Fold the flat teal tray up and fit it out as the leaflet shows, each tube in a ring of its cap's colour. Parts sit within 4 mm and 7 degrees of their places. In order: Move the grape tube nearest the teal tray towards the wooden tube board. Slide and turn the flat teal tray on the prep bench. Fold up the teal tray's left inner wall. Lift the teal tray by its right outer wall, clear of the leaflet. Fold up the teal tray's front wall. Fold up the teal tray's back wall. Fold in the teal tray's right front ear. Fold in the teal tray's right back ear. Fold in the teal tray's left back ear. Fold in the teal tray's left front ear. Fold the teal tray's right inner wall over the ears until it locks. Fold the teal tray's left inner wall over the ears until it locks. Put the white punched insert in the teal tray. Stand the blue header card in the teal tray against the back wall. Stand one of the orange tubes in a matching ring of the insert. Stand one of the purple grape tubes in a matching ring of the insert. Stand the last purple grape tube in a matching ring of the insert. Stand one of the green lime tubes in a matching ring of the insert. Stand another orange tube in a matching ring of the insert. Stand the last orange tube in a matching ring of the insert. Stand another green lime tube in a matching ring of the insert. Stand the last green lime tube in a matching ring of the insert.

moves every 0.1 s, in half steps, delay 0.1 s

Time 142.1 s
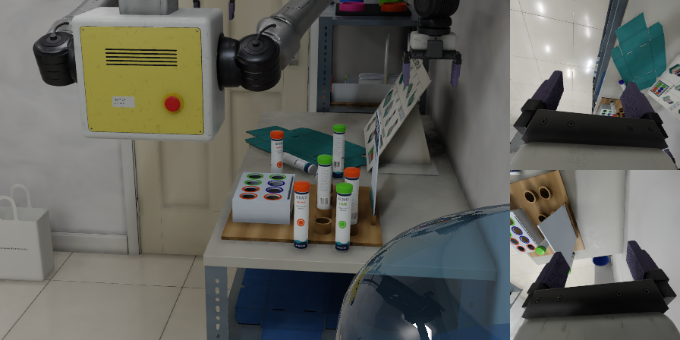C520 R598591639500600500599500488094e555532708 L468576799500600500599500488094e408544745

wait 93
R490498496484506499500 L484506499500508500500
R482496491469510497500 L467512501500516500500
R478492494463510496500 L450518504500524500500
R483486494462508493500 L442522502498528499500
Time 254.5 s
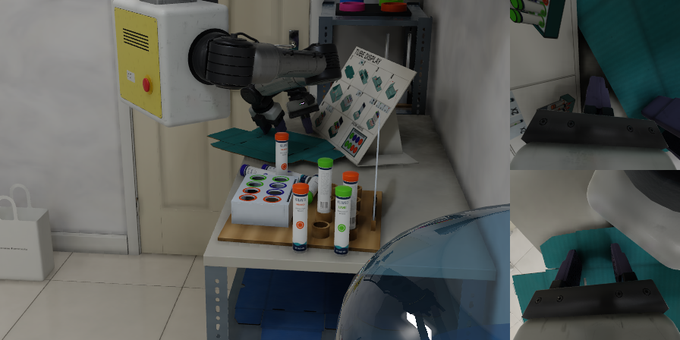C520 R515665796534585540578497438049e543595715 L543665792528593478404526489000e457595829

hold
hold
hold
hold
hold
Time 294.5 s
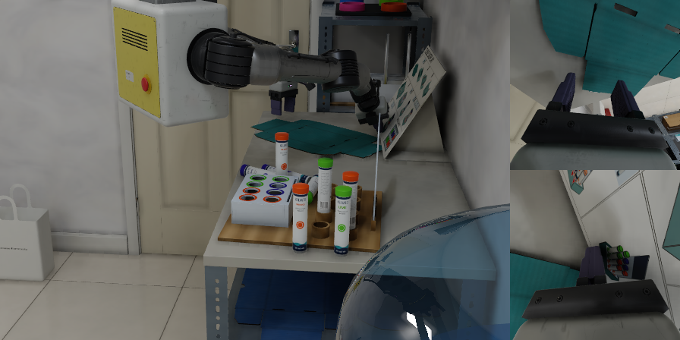C520 R600663795542581541590469471000e555597704 L522660832497600497435496424059e447587833

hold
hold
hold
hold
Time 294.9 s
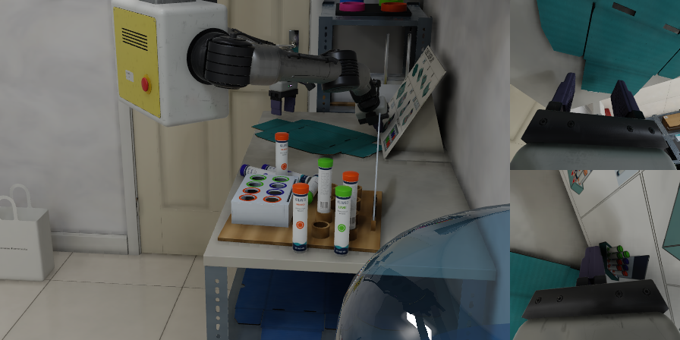C520 R600663795542581541590469471000e555597704 L522660832497600497435496424059e447587833

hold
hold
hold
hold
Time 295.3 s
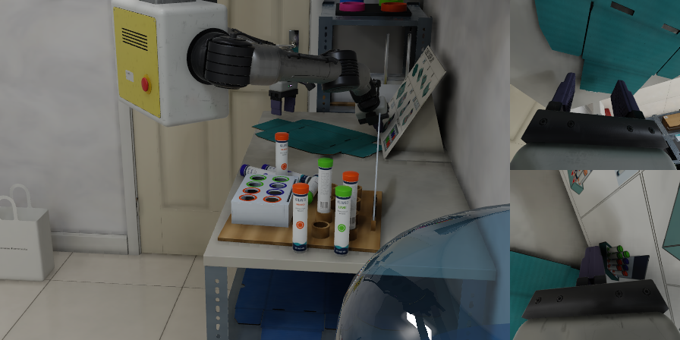C520 R600663795542581541590469471000e555597704 L522660832497600497435496424059e447587833

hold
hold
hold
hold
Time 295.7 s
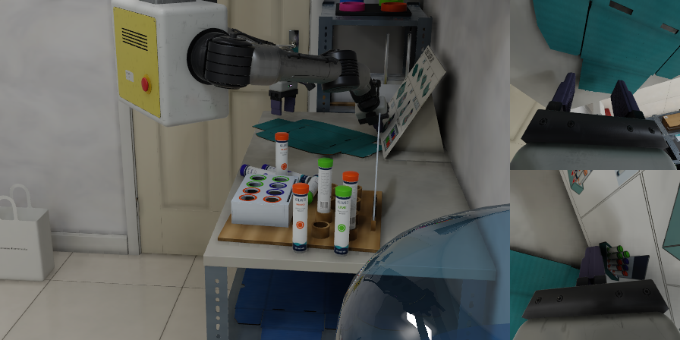C520 R600663795542581541590469471000e555597704 L522660832497600497435496424059e447587833

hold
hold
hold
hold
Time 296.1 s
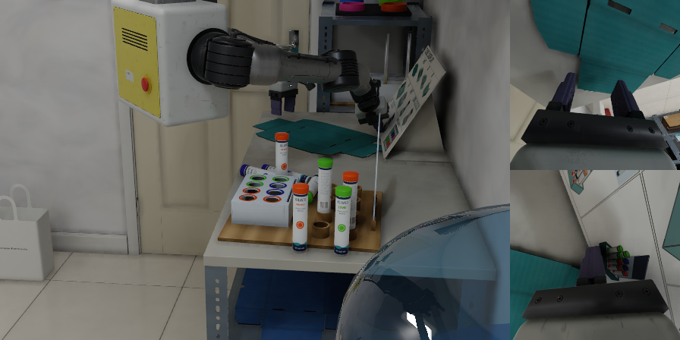C520 R600663795542581541590469471000e555597704 L522660832497600497435496424059e447587833

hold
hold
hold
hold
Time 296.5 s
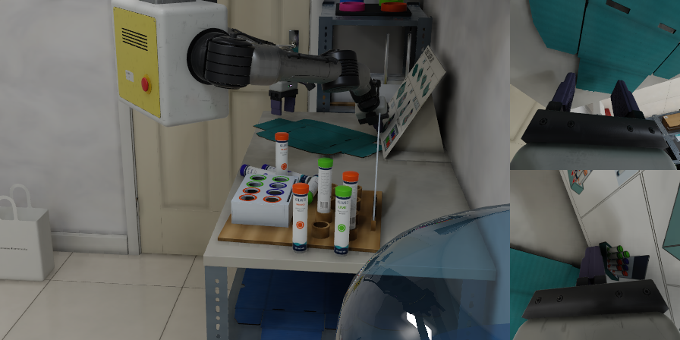C520 R600663795542581541590469471000e555597704 L522660832497600497435496424059e447587833

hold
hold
R521502497 L499516502494508506500
R524502496 L494534501490514508500
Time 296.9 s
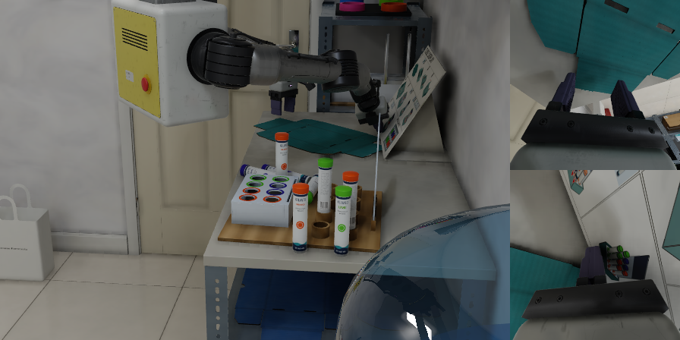C520 R600663795541581541590469470000e554597704 L522661832496600495434493425059e447588833

R528500496 L496536500493510507500
R531500496 L498526496
R533500497 L500518493
L496518491
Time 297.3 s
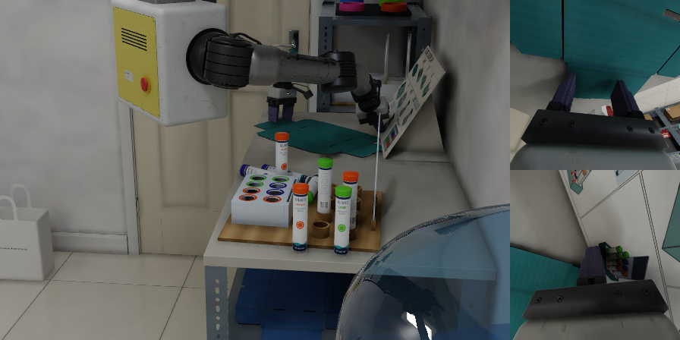C520 R600663795540582541591470470000e554598704 L520666832493599493431490429059e448591832

L492518483
L486518477498498503500
L482518472495496504500
L477518469496494507500
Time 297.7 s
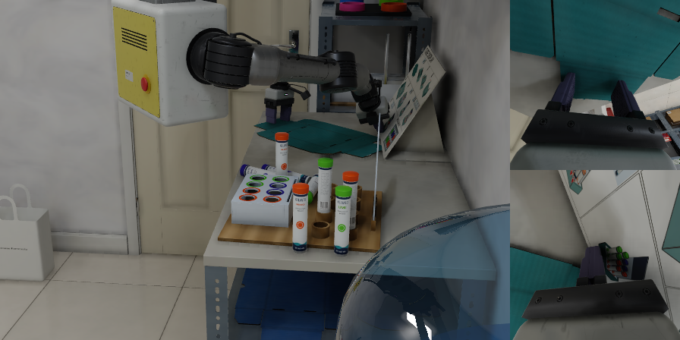C520 R600663795540582540591470470000e554598705 L518667829495600494432492427061e445591833

L476518466496492507500
L474518465494492506500e489500503
L473518464494492506500
L473518464494492506500
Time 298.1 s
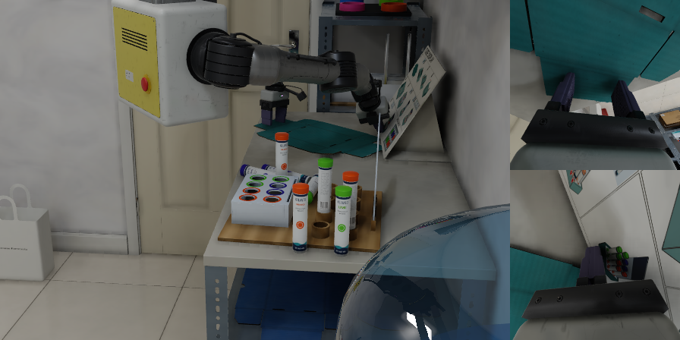C520 R600663795540582540591470470000e554598705 L513667824495600494436492423061e441589834

L474518465494492506500
L475516464494492506500
L477516462494490506500
L477516462494490506500
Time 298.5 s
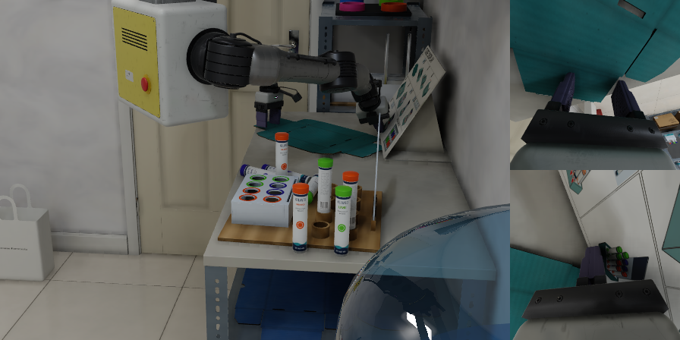C520 R600663795540582541591470470000e554598705 L509667819496600493441492420061e437589835

L477516462494490506500
L478516463494492506500
L478516463494492506500
L478516460494492506500
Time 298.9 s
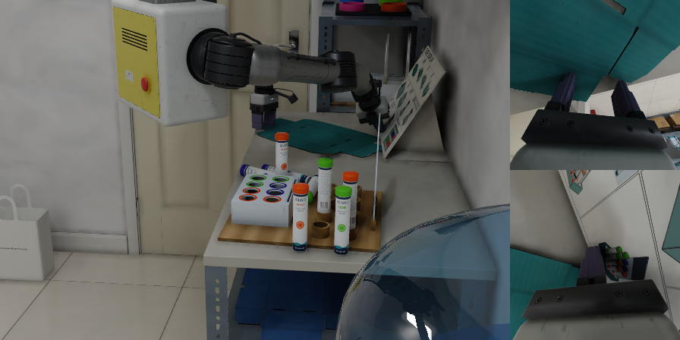C520 R600663796540582541591470470000e554598705 L505667814497600494446493416061e434590835

L479514461493492507500
L479514461493492507500
L479514461491492506500
L480514460491492506500
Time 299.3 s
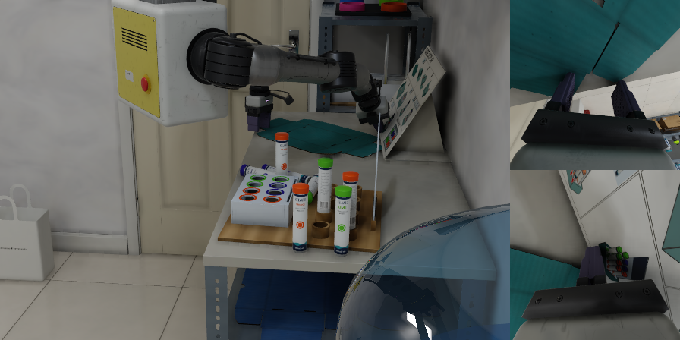C520 R600663796540582541591470470000e554598705 L501667808497600493452492413062e431590835

L481514458494492506500
L481514458494492506500e500502500
L483514459494492506500
L483514459492492505500
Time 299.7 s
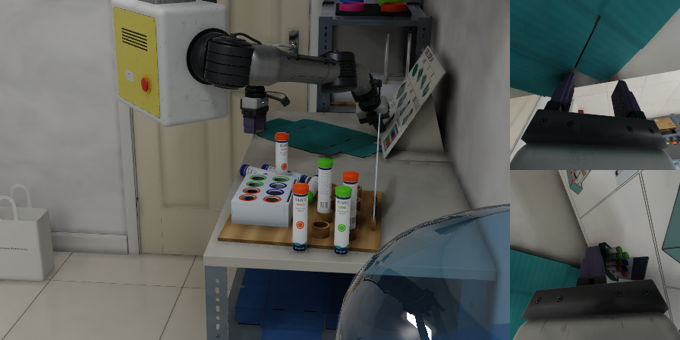C520 R600663796540582541591470471000e554598705 L497668802497600493457492410061e430590835

L488508462493492503500
L489508460493490503500
L491508457493492503500
L492508455493494503500
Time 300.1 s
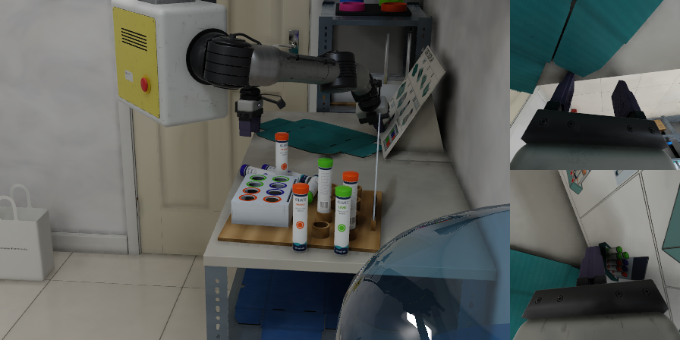C520 R600663796540582541591470470000e554598705 L494668797497600493464492407062e429591835

L495508452493494503500
L497508451492494502500
L497508456492496502500
L496508457493496503500
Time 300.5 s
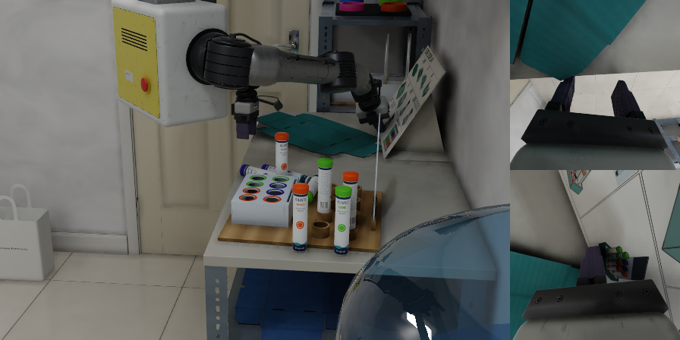C520 R600663796540582541591470470000e554598705 L491668790498600492470492405061e430592835

L496508457493494503500
L494508456493494503500
L493508458493494503500
L495508459493494503500
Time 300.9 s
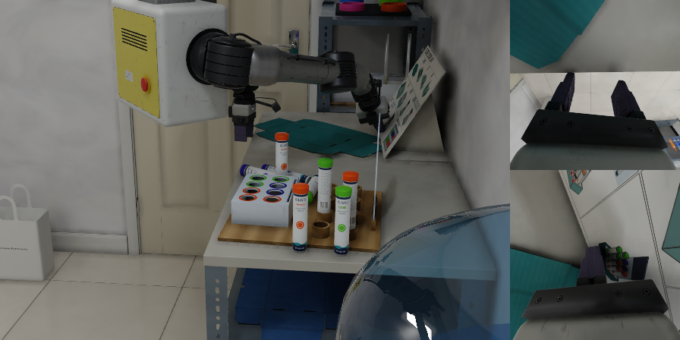C520 R600663796540582541591470470000e554598705 L490668783498600492475492403061e431594835

L496508457493494503500
L502500466497492501500
L502498471498492499500
L502498471498492499500
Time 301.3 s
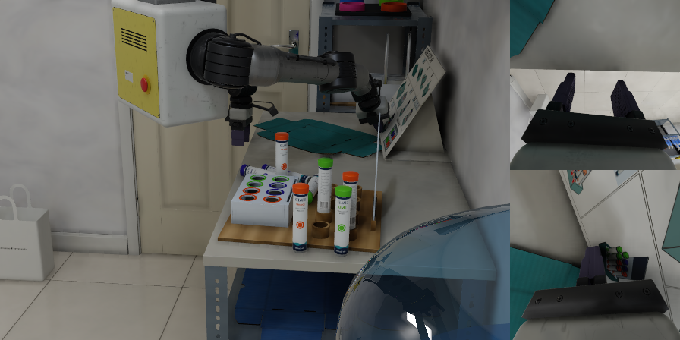C520 R600663796540582541591470471000e554598705 L487669775497599489481489402059e434597834

L503498472500492500500e515504498
L505498473500494500500e518504497
L506500483498496499500e510500499
Le503500499
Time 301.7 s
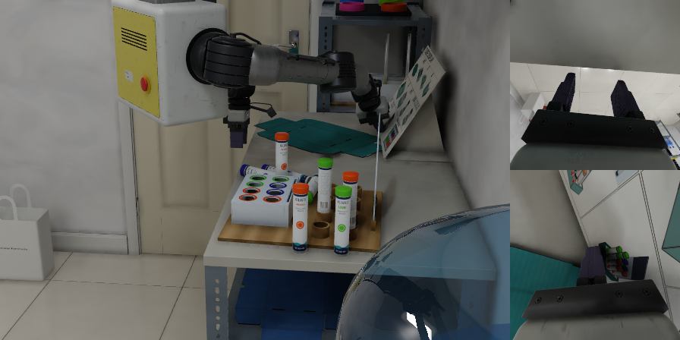C520 R600663796540582541591470471000e554598705 L486669770498599489485488402059e437598833

hold
hold
hold
hold
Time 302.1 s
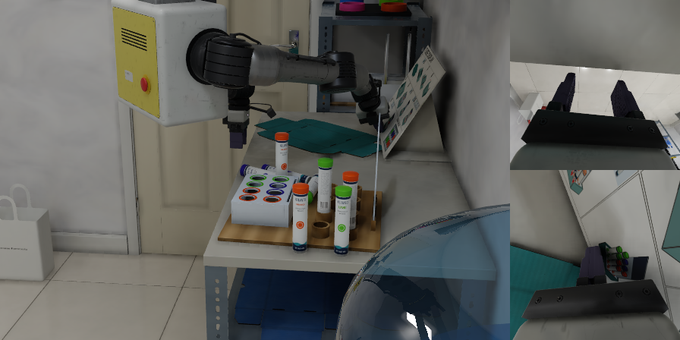C520 R600663796540582541591470471000e554598705 L486669770498599488486488402059e437598833

hold
hold
hold
L513500498
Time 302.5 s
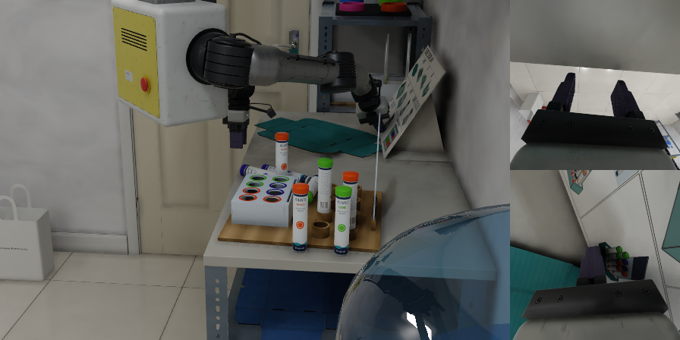C520 R600663796540582541591470471000e554598705 L486669770498599488486488402059e437598833

L514500500
hold
hold
hold
